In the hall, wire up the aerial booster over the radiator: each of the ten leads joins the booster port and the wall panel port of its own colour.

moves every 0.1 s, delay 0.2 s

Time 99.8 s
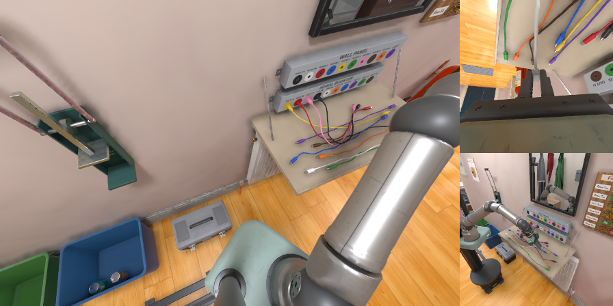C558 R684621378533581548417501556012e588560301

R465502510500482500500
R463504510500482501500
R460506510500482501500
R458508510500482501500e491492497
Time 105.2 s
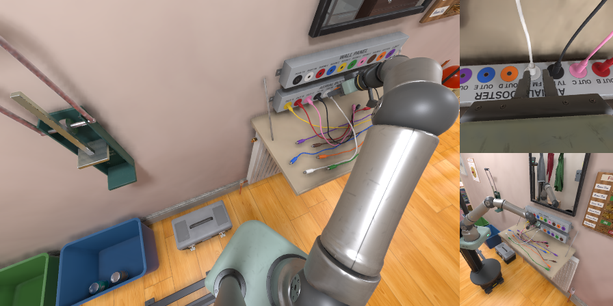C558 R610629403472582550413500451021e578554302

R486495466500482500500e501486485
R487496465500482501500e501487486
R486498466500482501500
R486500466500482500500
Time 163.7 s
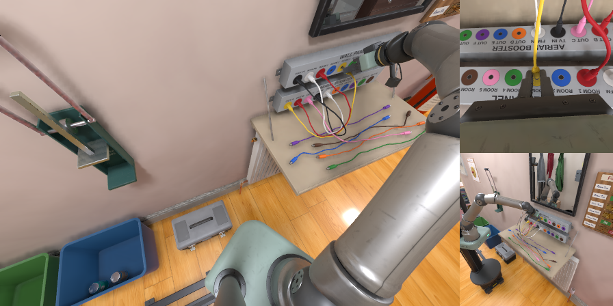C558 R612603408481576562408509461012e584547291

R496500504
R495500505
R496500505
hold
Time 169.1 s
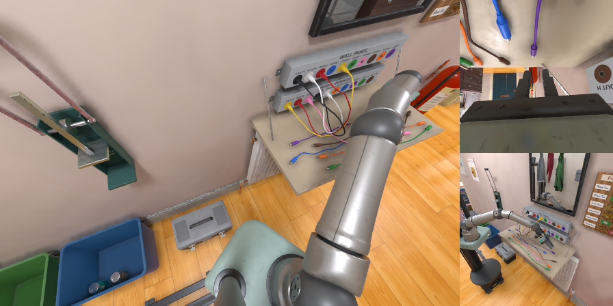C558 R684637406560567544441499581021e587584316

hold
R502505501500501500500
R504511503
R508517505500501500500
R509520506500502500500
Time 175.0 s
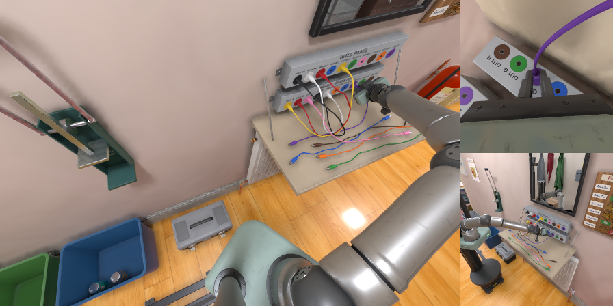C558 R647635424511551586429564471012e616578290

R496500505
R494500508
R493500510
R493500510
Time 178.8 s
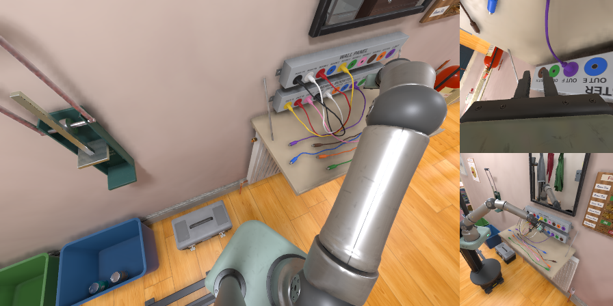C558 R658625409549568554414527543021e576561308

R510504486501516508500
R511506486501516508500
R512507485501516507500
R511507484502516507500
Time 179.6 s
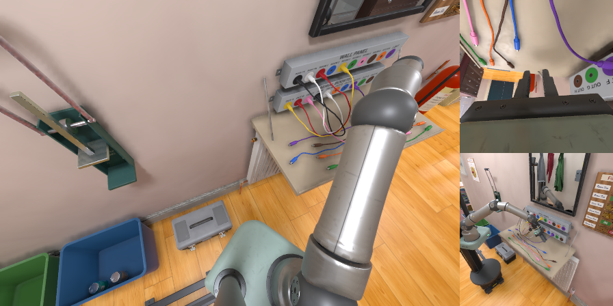C558 R668630396553578532440508580021e577568312

R511512487502509504500
R509511491502506502500
R506508495501504501500
R503504498
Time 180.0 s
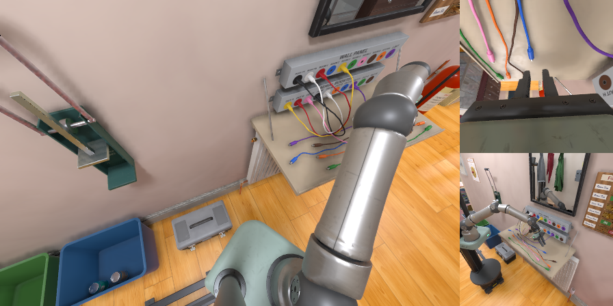C558 R673636390551582526454501589021e580571313

hold
hold
R502505501500499500500
R505511502
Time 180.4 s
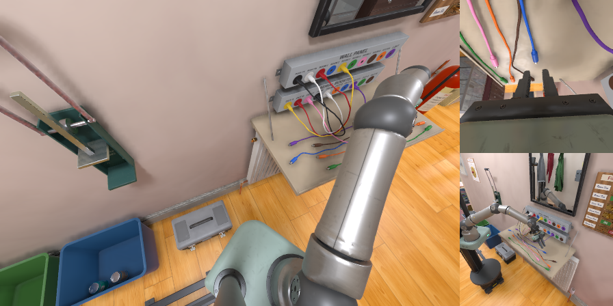C558 R675637389552582525456500590021e580571313

R508517503500499500500
R509521505500498500500
R506521504
R503520501
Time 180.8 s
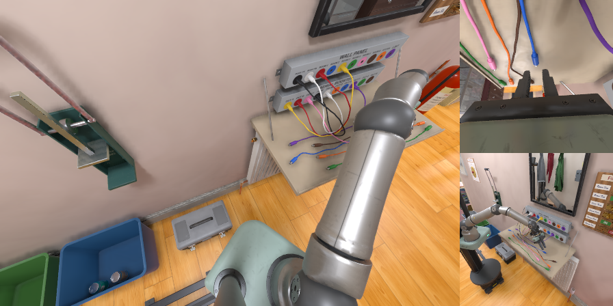C558 R677643390551582526455500589021e584576314

R501515501
R500511500
hold
hold
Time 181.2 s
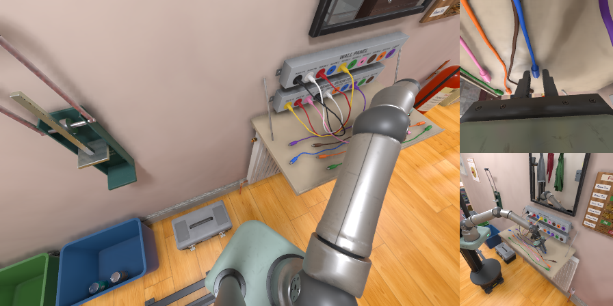C558 R679651391551582526454500589021e585580315

hold
R500500501500500500479
hold
hold
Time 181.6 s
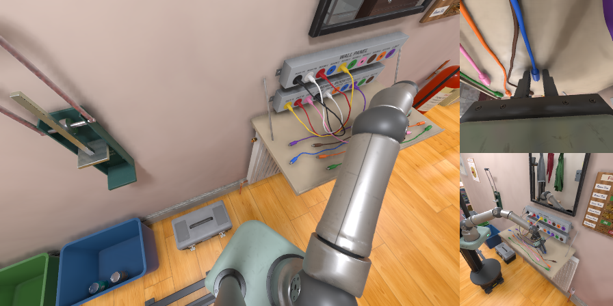C558 R678651391551582527454500589013e585580315

hold
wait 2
R499493500500498500500
R497484501499496499500
R494478503498492498500
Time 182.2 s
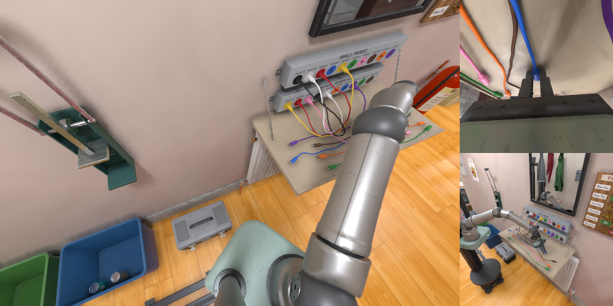C558 R678651391551582527454500589012e585579315

R490477506498488497500
R488478507498485496500
R484480507497484496500
R484484508497483496500e494483492
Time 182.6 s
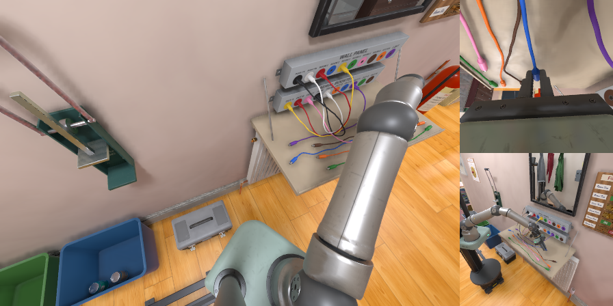C558 R675642393550581532441504581012e583571312

R483486508497482496500
R483489508497482496500
R484490507498483495500
R484492506498483495500
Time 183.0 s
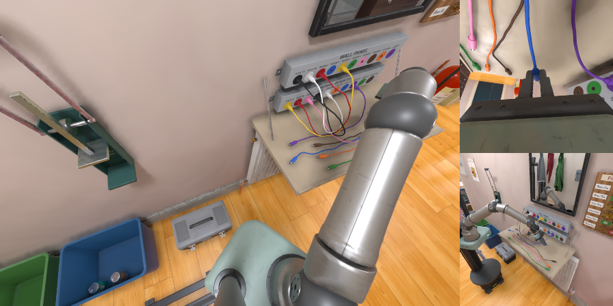C558 R668635396545579541423512562012e582564307

R484493506498482496500
R484494506498482496500
R484496505498483495500
R484498505498483495500
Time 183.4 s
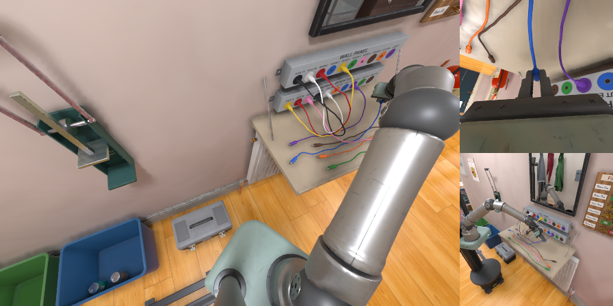C558 R661631399539577550410520539012e584558302

R485498505499482495500
R485500504499482495500
R484502504499482495500
R485503505499482495500
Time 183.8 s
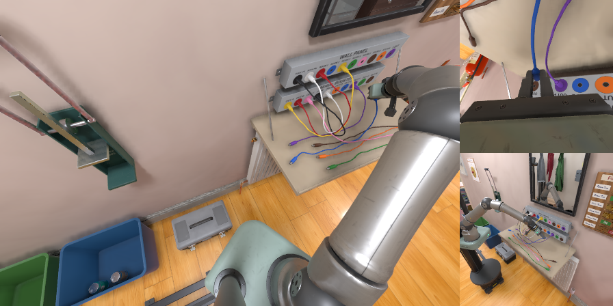C558 R654630401530576558405528513012e588555297

R485505504499483495500
R484507506499483495500
R485508508499483495500
R487507510500485496500
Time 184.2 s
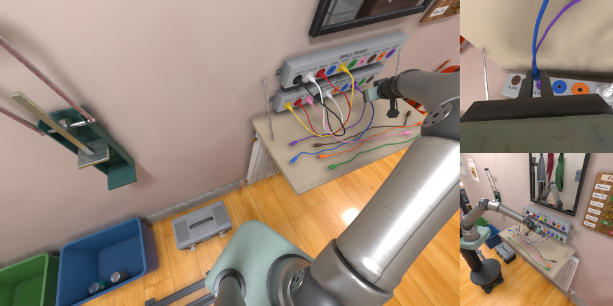C558 R647632403520575563407536487012e594555293

R488507512500488497500
R489505513500491497500
R492503512500494498500
R496501507
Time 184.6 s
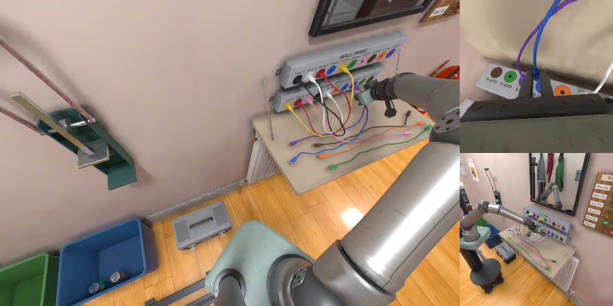C558 R641635408511574566415541468012e598559293

R499501502500499500500
R500500500
hold
R500500501
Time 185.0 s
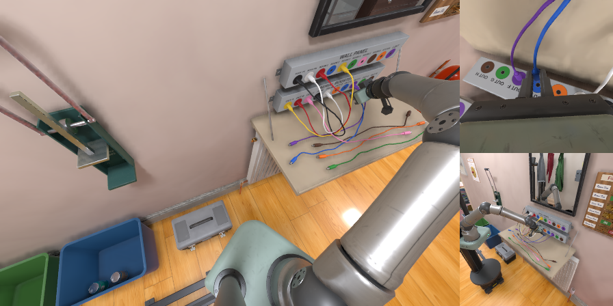C558 R639636410509574567417542464012e598560294

R499500505
R497501509
R495501511
R494499512
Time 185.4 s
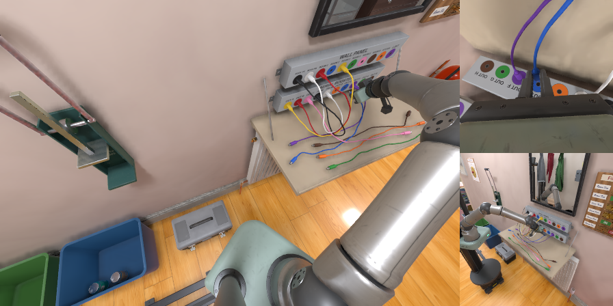C558 R638636412509574567416542464012e598561296

R495499511
R496500509
R498501507
R498500505
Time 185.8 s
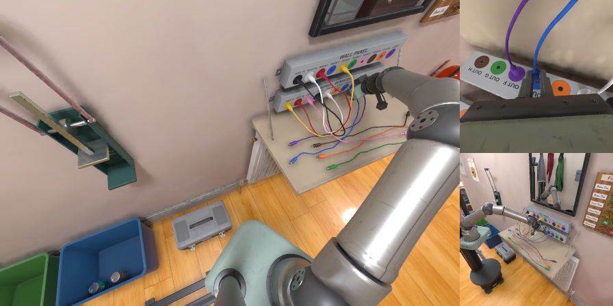C558 R636636417509574567417542464012e596564299

R497500504
R497499504
R496500506
R495500508
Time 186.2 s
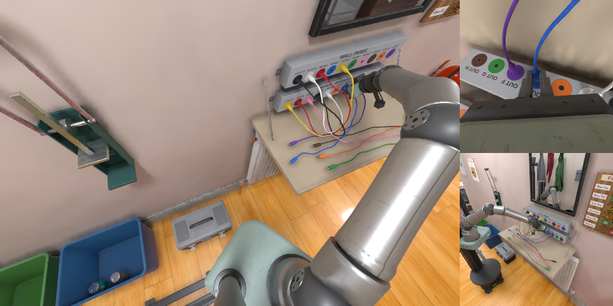C558 R636636419509574566416542465012e595565301

R494500509
R493500510
R491500512
R490500514
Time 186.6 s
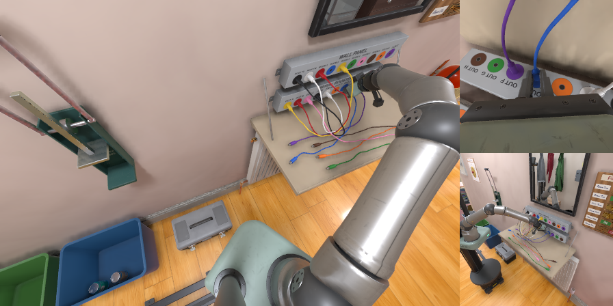C558 R635636420510575565416542465012e594566303

R490500512
hold
hold
R496499505
R500499501
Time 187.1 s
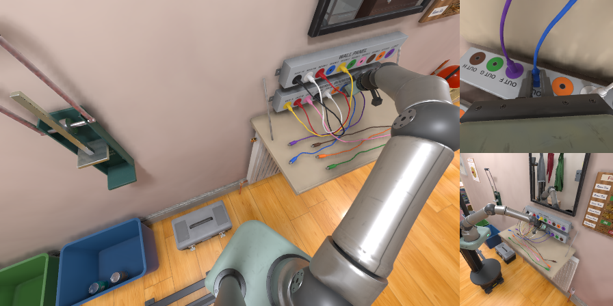C558 R634636421510575565416542465012e593567304

R500499500
hold
hold
R499498500501500500510
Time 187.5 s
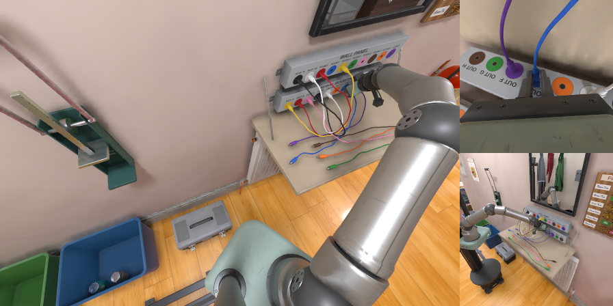C558 R635636420509574566416542465012e594566302

hold
hold
R501501500
R501498498
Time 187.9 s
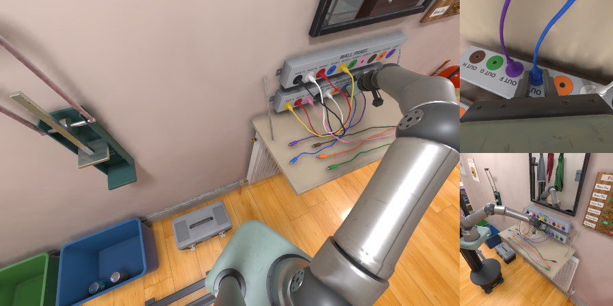C558 R635635420510574567416542465022e595566302

R500491495500501501500
R504484492501504502500
R512482490502508503500
R522483489503511505500
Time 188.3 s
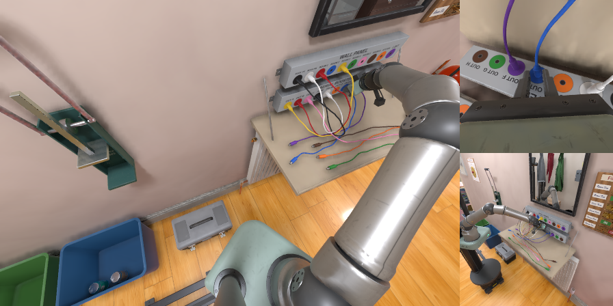C558 R636632419510574567415541467022e594563300

R529487489504513506500
R534492489504514507500
R536496489505515507500
R538498489505515506500
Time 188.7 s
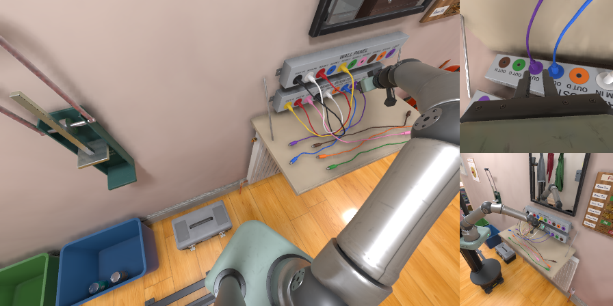C558 R648626414517571568407535487022e596561297

R537500488505515506500
R537501487505516506500
R538502486505516506500
R537503487505515506500
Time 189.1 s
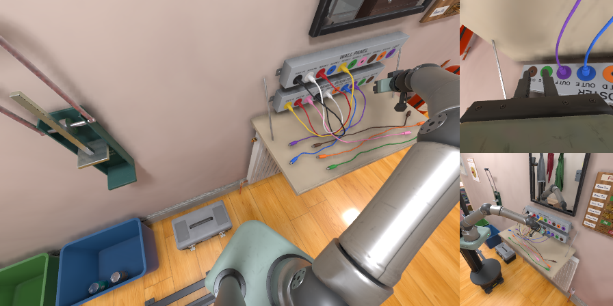C558 R664625409526568569404525512022e600563296

R537504486506515505500
R536505486506515505500
R537506485506516505500
R537508486505515505500
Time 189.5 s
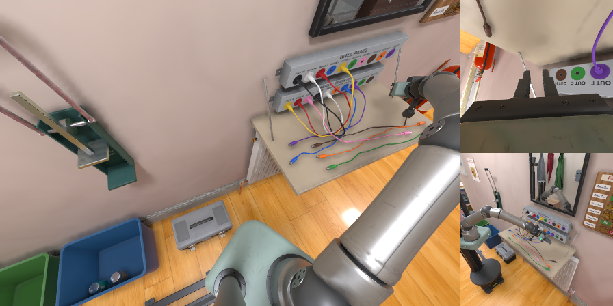C558 R681627403536565567408515535022e604567296

R536510486506515505500
R534512488506514504500
R529513491505511503500
R523514494503508502500
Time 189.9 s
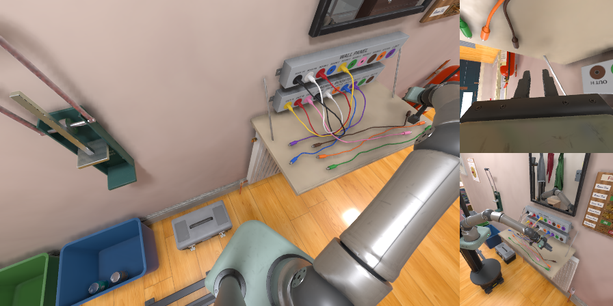C558 R697631397546562563417504556022e608574297

R517512496502506501500
R509508499
R503504500501501500500
hold
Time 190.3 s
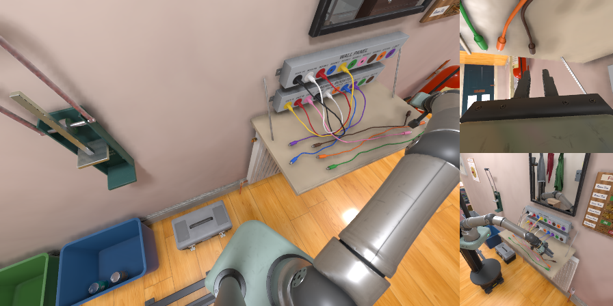C558 R704637395550561561423500563022e610582299

hold
hold
R502505502
R504511504
R508517507
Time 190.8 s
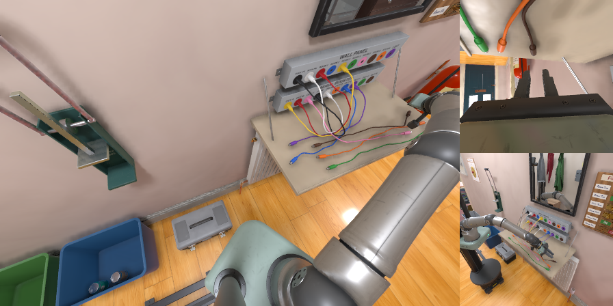C558 R705637395550561561423500564022e611583299

R509519508500501500500
R506522506
R502520504
R501515501
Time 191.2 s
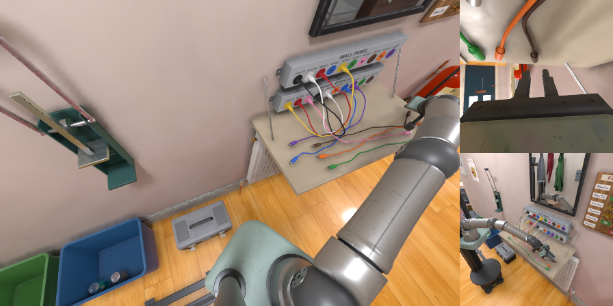C558 R708645398551561561423500564022e613595302

R501511500
R500505500
hold
hold
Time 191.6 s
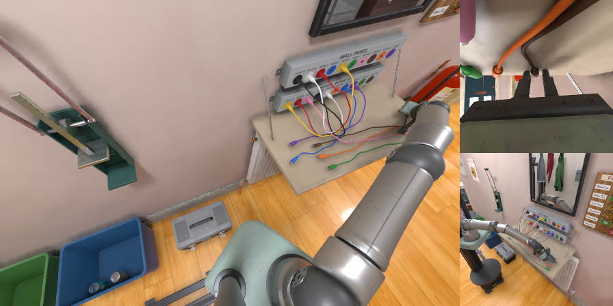C558 R708651399551561561423500564022e614598302

R500501500500500500478
hold
hold
hold
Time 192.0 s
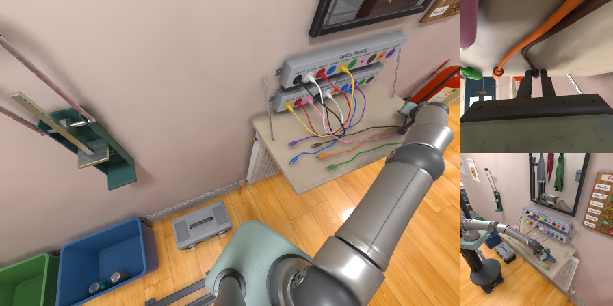C558 R708651399551561561423500564012e614598302

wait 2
R499493502499499499500
R497485503498497498500
R495477504497495495500
R492476506497492492500
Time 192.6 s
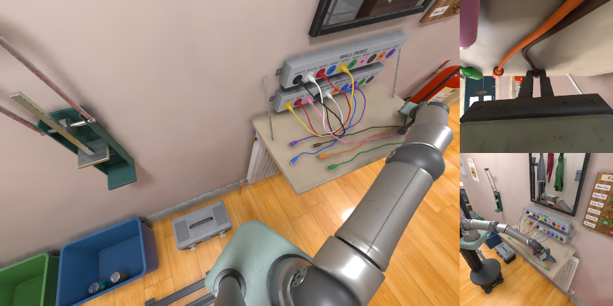C558 R708649399551561561423501563012e613596302

R488477511496490490500
R487479512495489489500
R485482513495488488500
R486484511496488488500
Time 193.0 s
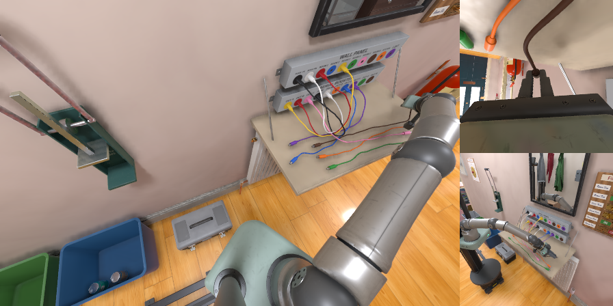C558 R704639403551558564416515553012e611589302

R486487510496488488500
R486489511496488488500
R486491511496488488500
R487492510497488488500
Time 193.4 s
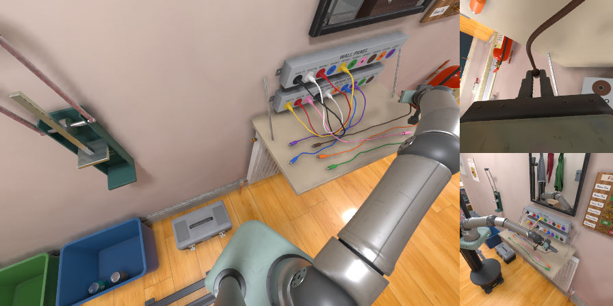C558 R697632408549553569413534535012e610583300

R487494509497487487500
R487495509497487487500
R488496508498488487500
R488498507499489487500
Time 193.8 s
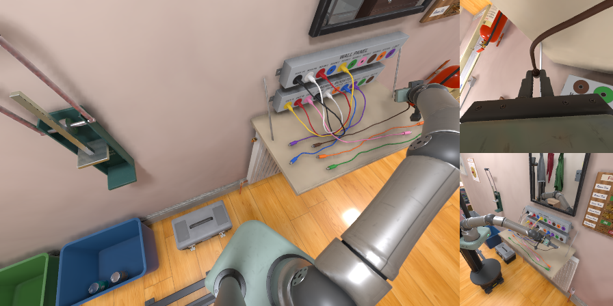C558 R691629412545548576416552516012e612581297

R488500507499488487500
R488501507499488487500
R489503507499489487500
R489504507500489486500
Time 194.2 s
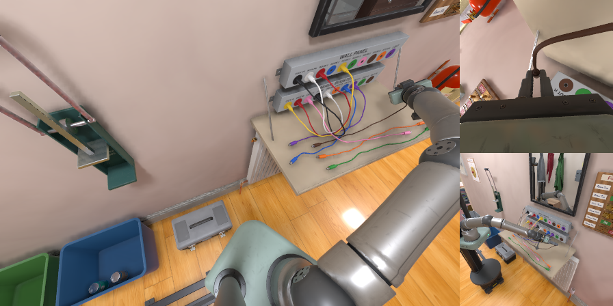C558 R686628415539541582427568501012e618582291

R489506506501489486500
R489507506502489486500
R489508508502489486500
R490509509502489487500
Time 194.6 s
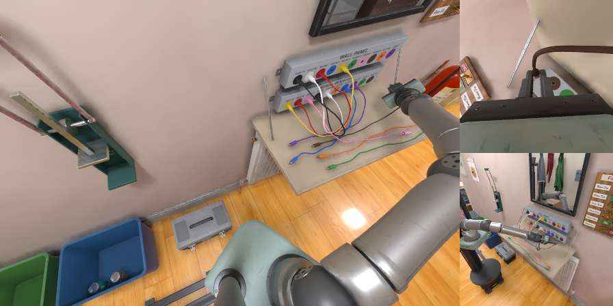C558 R681630418533533588444582491012e625590286

R491509511503491489500
R492507512504493491500
R492505512503494493500
R494503510502496495500
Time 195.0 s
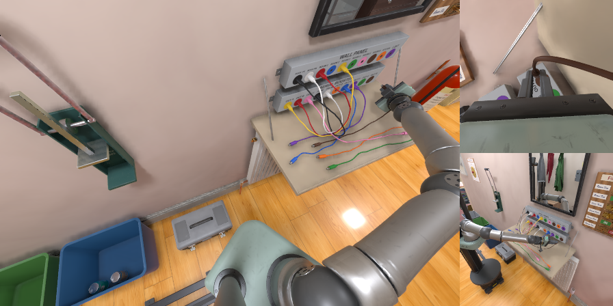C558 R676634422525524594462592487012e629606285

R496502507
hold
hold
hold
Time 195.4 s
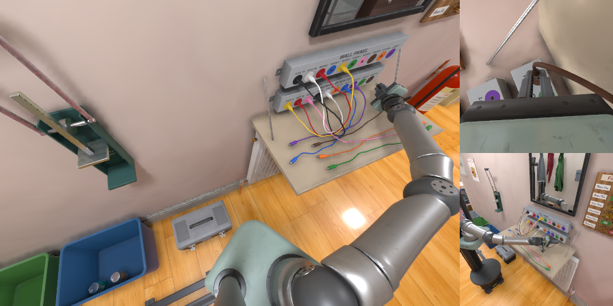C558 R674635426522520596468594487012e629612286

R498500504
R496501509
R495501512
R496501512
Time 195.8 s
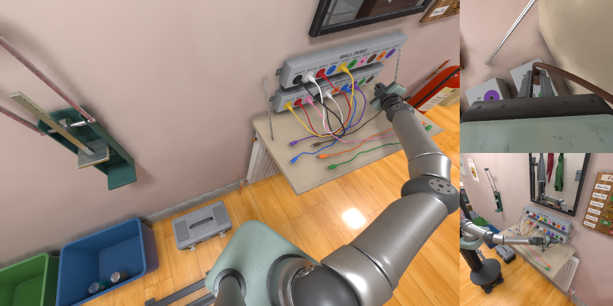C558 R673635428522520596468594487012e627612288

R496501511
R496501509
R497499507
R498499506
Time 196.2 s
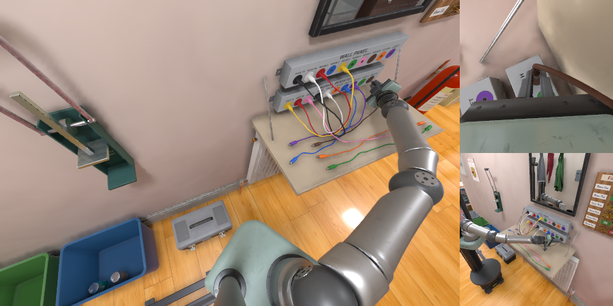C558 R671636433522520596468594487012e623614294

R498500505
R498500504
R496500505
R494500508
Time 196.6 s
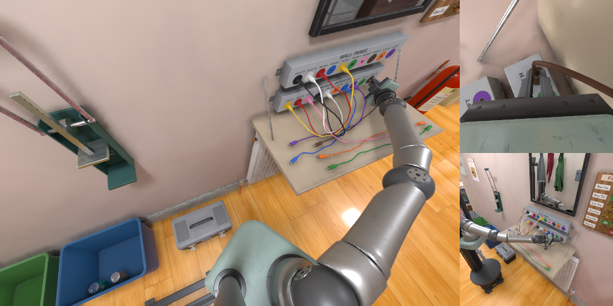C558 R671636435522520595468594488012e621615296

R492500511
R491500513
R489500516
R488501518
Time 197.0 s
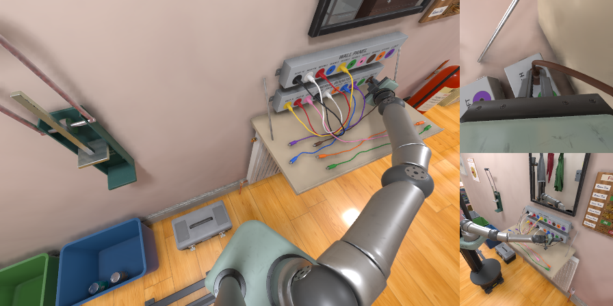C558 R670635436523521595468594487012e621614298

R488501518
hold
hold
R493501511
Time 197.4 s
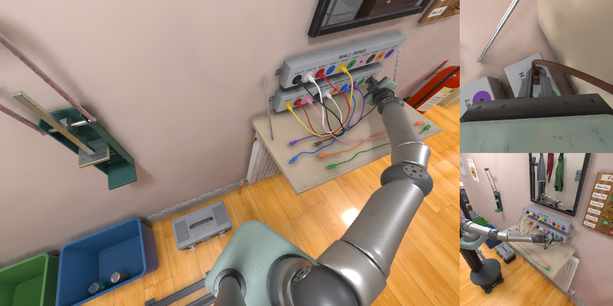C558 R670635436523521595468594487012e620614299

R497501505
R497503503
R496504503500499500500
R495503502
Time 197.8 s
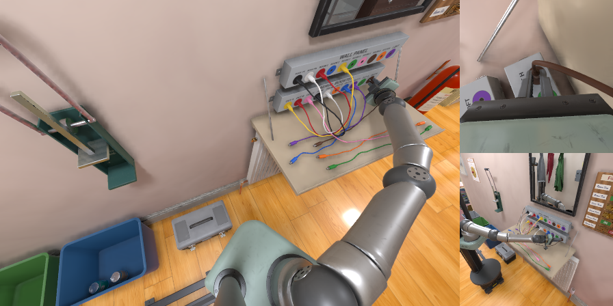C558 R671635435523520595468594488012e621615296

R494502502
R495500502
R496498502
R498498502
